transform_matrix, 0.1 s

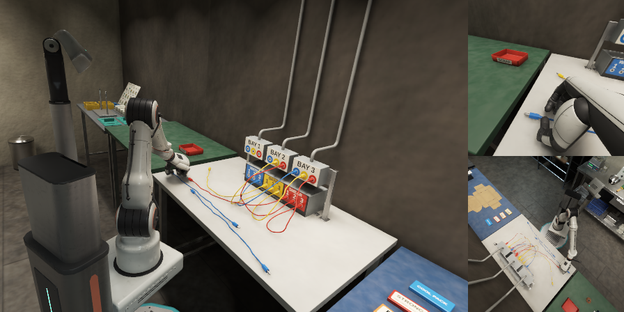R 604 340 15, 17 42 -89, 92 -39 0, 4, tips 24 48 155, 25 85 157, 9 62 105, -14 57 94, -30 56 85. Base. Camera -457 -654 686, 81 47 -35, 52 -85 9
matrix: 0.347 0.922 0.174 0.604 0.819 -0.388 0.423 0.340 0.458 -0.004 -0.889 0.015; gripper: 0.004; thumb: 0.024 0.048 0.155; index: 0.025 0.085 0.157; middle: 0.009 0.062 0.105; ring: -0.014 0.057 0.094; little: -0.030 0.056 0.085
base: 0.000 0.000 0.000

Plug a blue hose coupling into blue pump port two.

matrix: 0.346 0.921 0.176 0.606 0.818 -0.388 0.424 0.346 0.460 -0.003 -0.888 0.000; gripper: 0.002; thumb: 0.024 0.050 0.155; index: 0.025 0.082 0.157; little: -0.030 0.056 0.084
